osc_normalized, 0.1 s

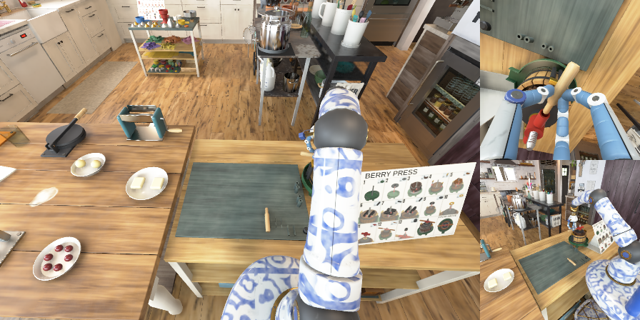R 615 -142 197, 0 1 -100, 98 -18 0, 9, tips 0 -18 145, 6 8 143, -4 9 142. Base. Camera 19 153 796, 68 1 -74, 2 -100 0

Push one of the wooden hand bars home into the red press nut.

[0.006, -0.008, 0.006, -0.014, 0.000, -0.014, 0.74, 0.000, 0.000, 0.000, 0.000, 0.000, 0.000, 0.000, 0.000, 0.000, 0.000, 0.000, 0.000]
